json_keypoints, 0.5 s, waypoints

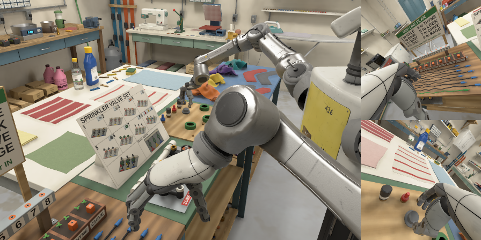R 467 -768 907, 0 -1 -100, 51 -86 1, 42, tips 14 21 134, 25 80 135, 6 79 135, -11 44 71. L 560 333 1179, 0 0 -100, -100 0 0, 104, tips 9 10 133, 25 -112 135, 7 -113 135, -11 -113 131. Base. Camera 560 716 1567, -4 -89 -46, -100 4 1
{"right": {"points": [466.6, -767.1, 1026.7, 451.3, -741.1, 906.5, 482.6, -794.4, 906.9], "thumb": [13.8, 21.5, 133.9], "index": [25.3, 79.8, 135.4], "middle": [6.5, 79.3, 135.5], "ring": [-10.8, 43.5, 70.9]}, "left": {"points": [560.3, 332.3, 1299.0, 498.2, 332.5, 1179.1, 621.9, 332.5, 1178.9], "thumb": [8.8, 9.9, 133.1], "index": [24.9, -112.5, 134.8], "middle": [6.5, -112.6, 135.3], "ring": [-11.3, -113.2, 131.3]}, "base": [0.0, 0.0, 0.000]}

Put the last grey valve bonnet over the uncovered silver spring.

{"right": {"points": [467.9, -766.1, 996.0, 452.3, -739.8, 876.0, 483.7, -793.1, 876.1], "thumb": [14.1, 22.1, 133.8], "middle": [6.5, 79.2, 135.5], "ring": [-10.9, 43.7, 70.1]}, "left": {"points": [560.1, 332.3, 1299.1, 498.1, 332.4, 1179.2, 621.8, 332.5, 1179.0]}}
